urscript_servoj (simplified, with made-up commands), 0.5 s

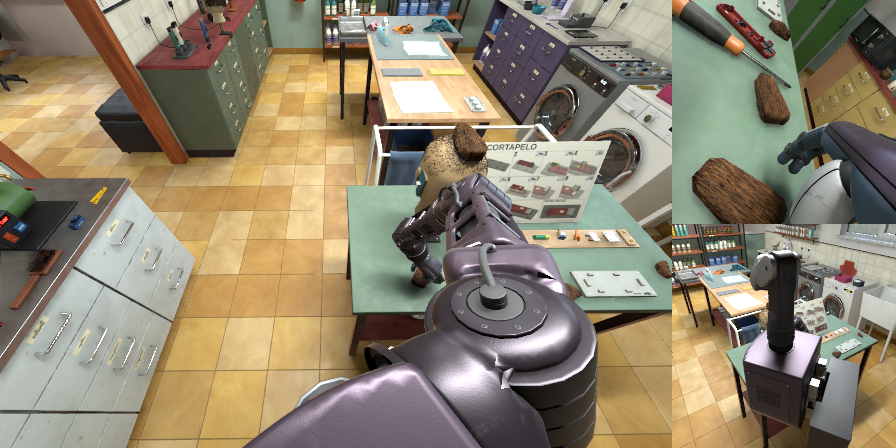R joints 54 56 -125 63 -92 59 -10, 244 -485 906, 0 0 -100, -89 -46 0, 62, tips 12 2 104, 20 77 106, 5 77 105, -8 34 56, -18 33 50. Torso joints 938. Base. Head -35 53. Camera 111 -46 1650, 50 -34 -80, -57 -82 0
servoj([0.9344, 0.9836, -2.1788, 1.1002, -1.6028, 1.0259, -0.1784])
rq_move(58)
set_thumb([0.012, 0.002, 0.104])
set_index([0.020, 0.077, 0.106])
set_middle([0.005, 0.077, 0.105])
set_ring([-0.008, 0.034, 0.056])
set_little([-0.018, 0.033, 0.050])
set_torso([0.938])
set_base([0.000, 0.000, 0.0000])
set_head([-0.6062, 0.9235])

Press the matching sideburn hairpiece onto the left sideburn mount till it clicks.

servoj([0.9190, 0.9610, -2.1674, 1.0459, -1.5782, 1.0268, -0.2140])
set_index([0.020, 0.076, 0.106])
set_middle([0.005, 0.076, 0.105])
set_ring([-0.008, 0.033, 0.056])
